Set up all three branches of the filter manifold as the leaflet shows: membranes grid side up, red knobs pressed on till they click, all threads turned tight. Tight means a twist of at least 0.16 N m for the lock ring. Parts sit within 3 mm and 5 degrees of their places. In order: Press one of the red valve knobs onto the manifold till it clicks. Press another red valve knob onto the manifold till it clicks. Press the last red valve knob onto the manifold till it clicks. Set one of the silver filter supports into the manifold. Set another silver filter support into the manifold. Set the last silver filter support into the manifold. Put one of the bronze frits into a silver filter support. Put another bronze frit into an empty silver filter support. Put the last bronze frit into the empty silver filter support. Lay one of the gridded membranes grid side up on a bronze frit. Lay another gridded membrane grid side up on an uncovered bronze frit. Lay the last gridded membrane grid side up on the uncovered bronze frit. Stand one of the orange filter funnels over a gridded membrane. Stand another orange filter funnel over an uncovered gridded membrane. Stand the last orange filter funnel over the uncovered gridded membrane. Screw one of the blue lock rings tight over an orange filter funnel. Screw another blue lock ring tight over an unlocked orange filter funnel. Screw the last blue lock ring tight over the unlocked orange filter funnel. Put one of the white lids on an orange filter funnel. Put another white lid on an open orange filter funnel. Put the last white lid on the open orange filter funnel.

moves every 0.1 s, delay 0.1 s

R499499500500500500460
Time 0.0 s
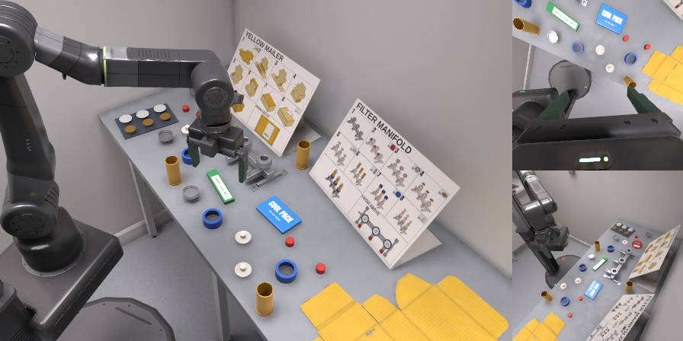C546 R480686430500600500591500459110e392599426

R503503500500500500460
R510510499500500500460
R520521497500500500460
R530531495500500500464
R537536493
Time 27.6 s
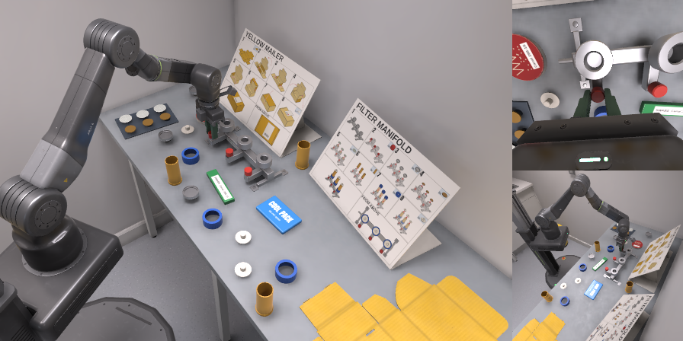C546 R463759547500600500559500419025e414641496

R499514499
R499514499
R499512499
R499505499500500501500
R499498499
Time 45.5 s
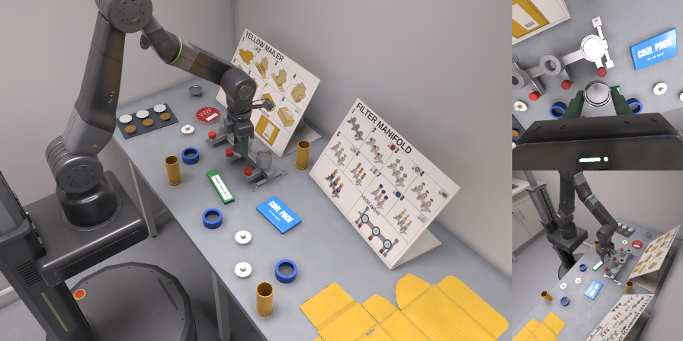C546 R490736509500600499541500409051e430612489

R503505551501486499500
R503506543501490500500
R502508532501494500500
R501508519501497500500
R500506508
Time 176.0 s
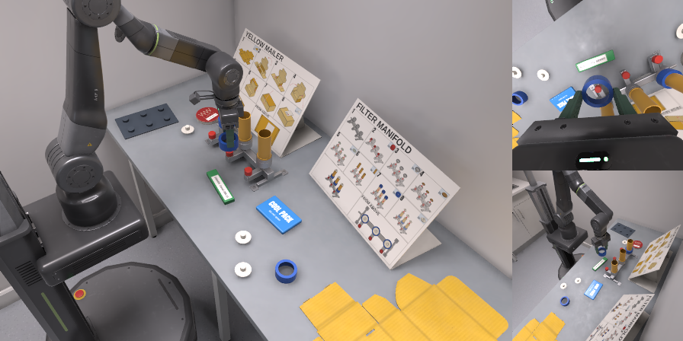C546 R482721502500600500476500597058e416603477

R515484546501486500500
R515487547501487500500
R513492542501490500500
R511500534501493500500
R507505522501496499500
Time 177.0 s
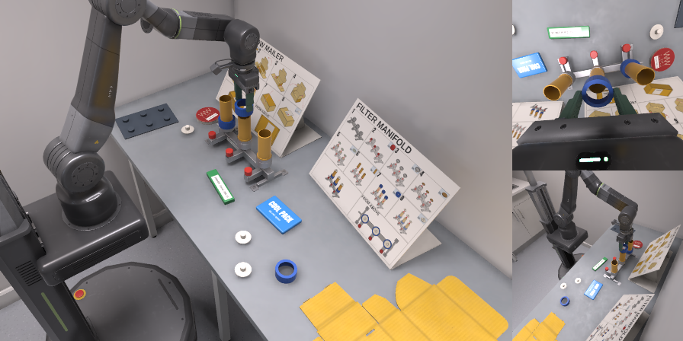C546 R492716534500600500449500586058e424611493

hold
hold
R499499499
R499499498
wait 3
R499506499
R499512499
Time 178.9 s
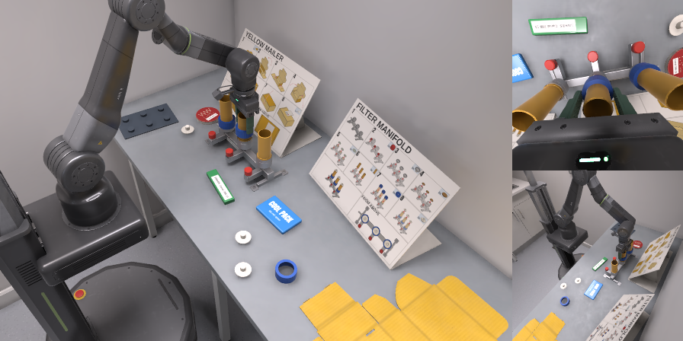C546 R492741534500600500450500586058e433619502

R500512499
R500508499
R499504499
hold
hold
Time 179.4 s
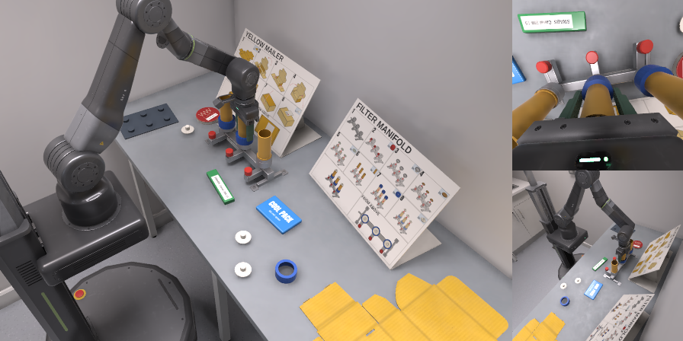C546 R492746534500600500449500586058e435621503

R499500500500523499500
R499500500500546499500
R499500500500555500500
R499500500500556500500
R499500500500555500500
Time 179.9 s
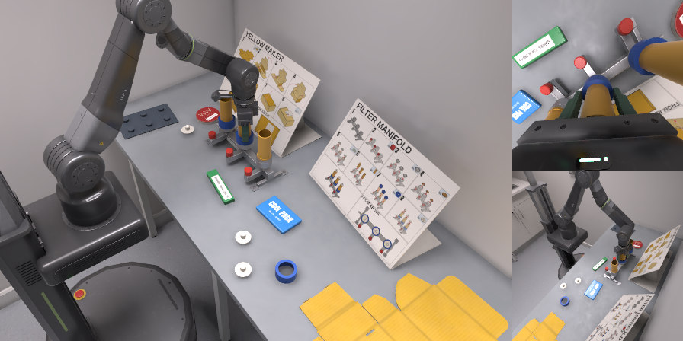C546 R492746533500600500512500599058e435621503

R499500500500555500500
R499500500500556500500
R499500500500556500500
R499500500500555500500
R499500500500555500500
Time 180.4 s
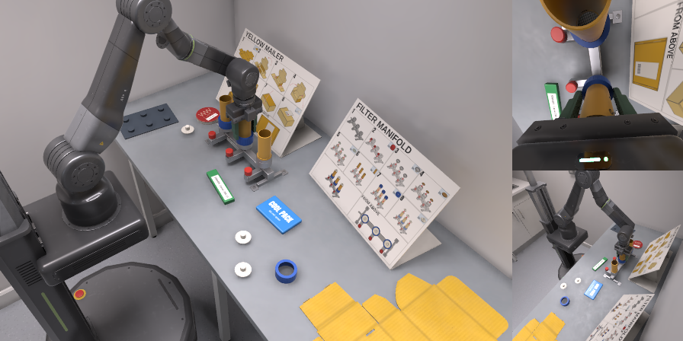C546 R492746533500600500592500539058e435621503

R499500500500555500500
R499500500500556500500
R499500500500556500500
R499500500500555500500
R499500500500555499500
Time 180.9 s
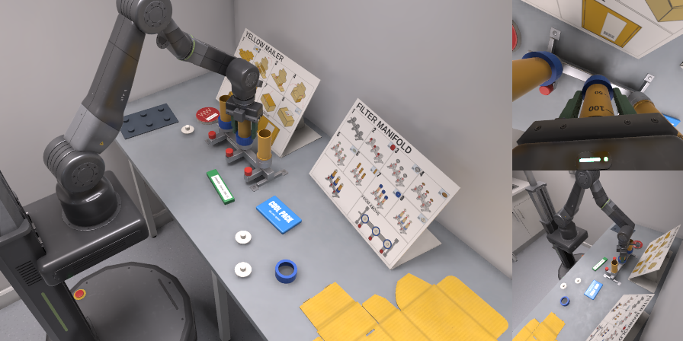C546 R492747533500600499586500448058e435621503

R499500500500555499500
R499500500500555500500
R499500500500556500500
R499500500500556500500
R499500500501555500500
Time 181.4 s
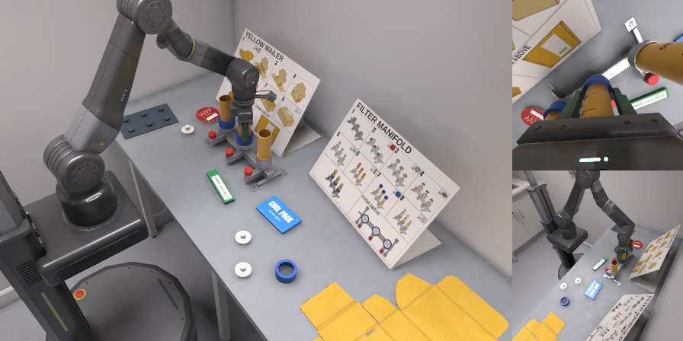C546 R492747534500600500488500401058e435621503

R499500500500555500500
R499500500500556500500
R499500500500556499500
R499500500500555500500
R499500500501555500500
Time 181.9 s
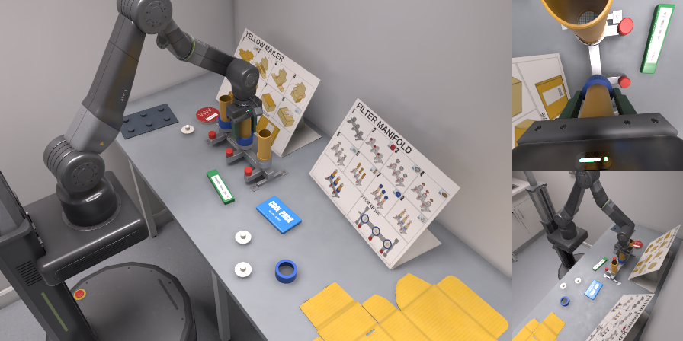C546 R492747534500600500412500452058e435621503

R499500499501555499500
R499500499500555500500
R499500499500552500500
R499500500500533500500
hold
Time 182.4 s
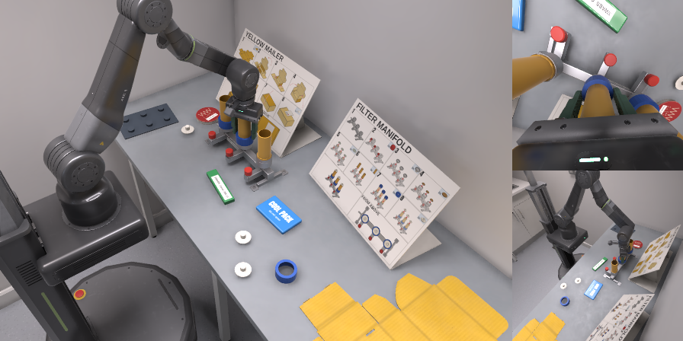C546 R492747534500600500413500549058e435621503

hold
hold
R499499499500500500508
hold
hold
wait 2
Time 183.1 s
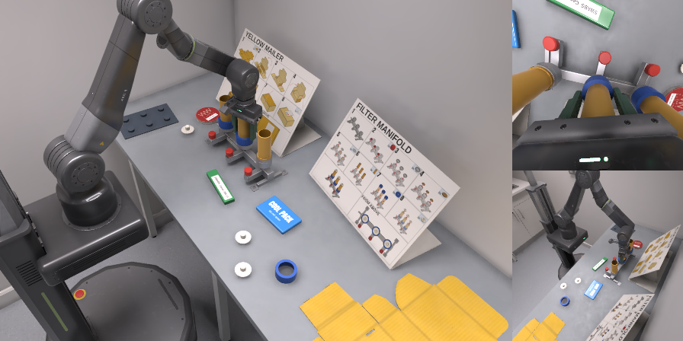C546 R492747533500600500418500558066e435621503

R500500500
R500500500500488500500
R499499500500465500500
R499499499500450500500
R499499499500445500500
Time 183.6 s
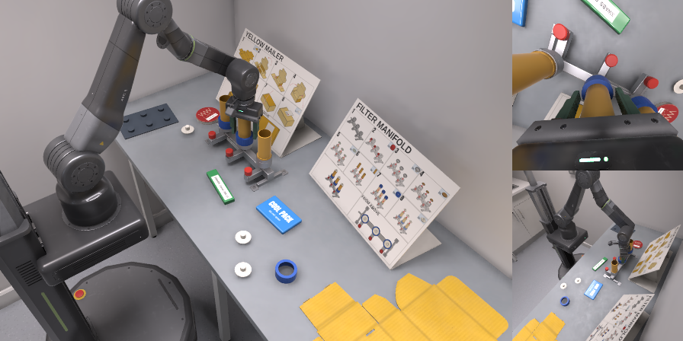C546 R492747534500600500401500517066e435621503

R500499499501445500500
R500499500501445500500
R499499499500445500500
R499499499500444500500
R499499500500444500500
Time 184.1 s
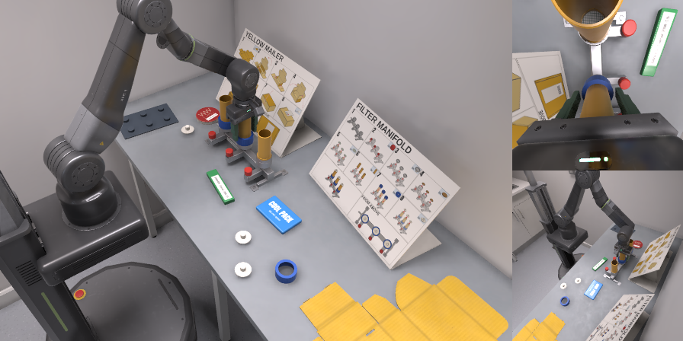C546 R492747533500600500436500423066e435621503

R500499500500445500500
R499499499500445500500
R499499499500445500500
R499499499500445500500
R500499500500444500500
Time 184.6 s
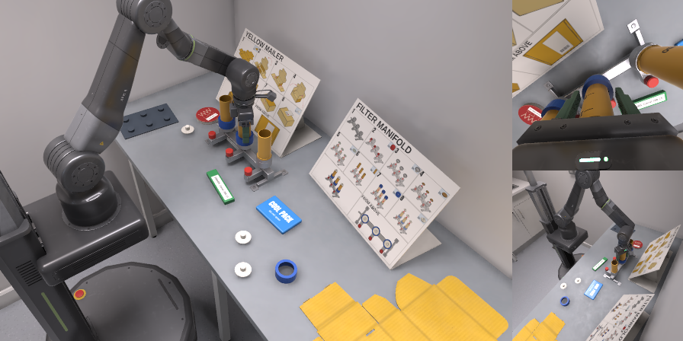C546 R492747534500600500534500406066e435621503

R500499499500444500500
R499499499500445500500
R499499499500445500500
R499499500500445500500
R499500500500445500500
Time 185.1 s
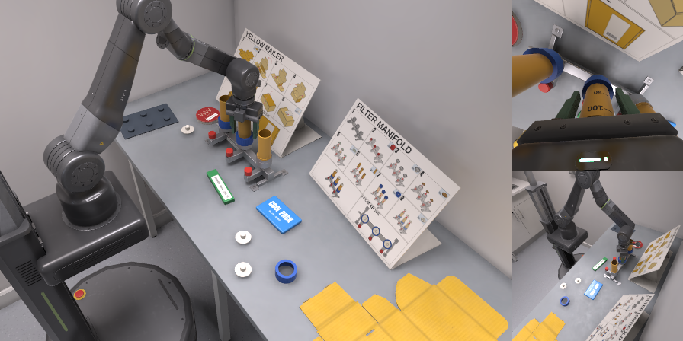C546 R492746534500600500598500483066e435621503

R499500499500445500500
R500499499500444500500
R500498499500444500500
R500499499501445500500
R499499499501445500500
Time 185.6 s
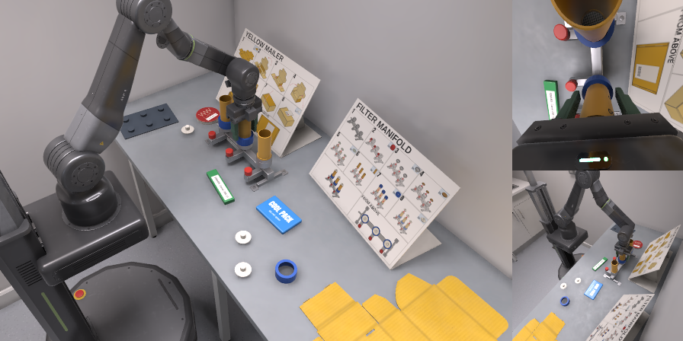C546 R492746533500600500564500577066e435621503

R499499500500445500500
R499499500500445499500
R499499500500444500500
R499499499500444500500
R500500499500457500500
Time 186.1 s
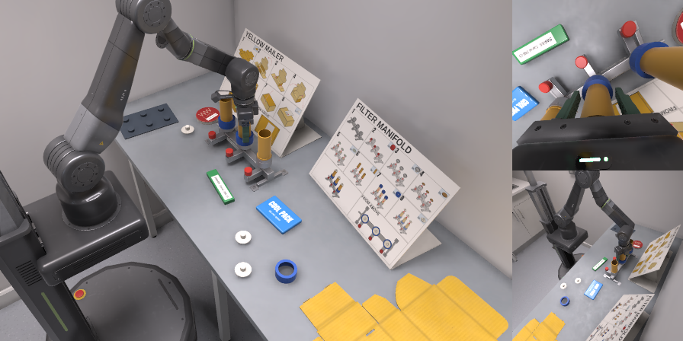C546 R492746534500600500475500597066e435621503

R500499499500480500500
hold
hold
hold
R499500500501500500490
hold
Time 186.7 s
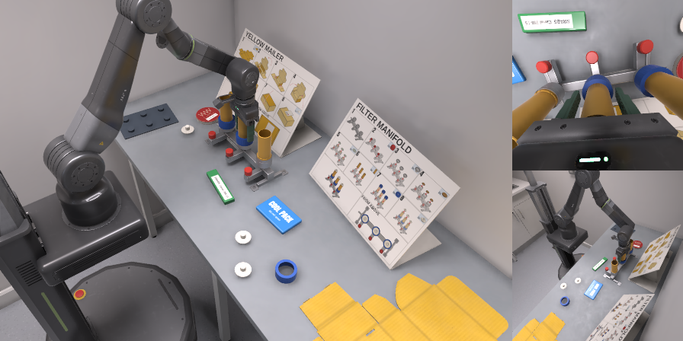C546 R492746534500600500449500586066e435621503

hold
hold
hold
hold
R499499500500512500500
R499499500500535500500
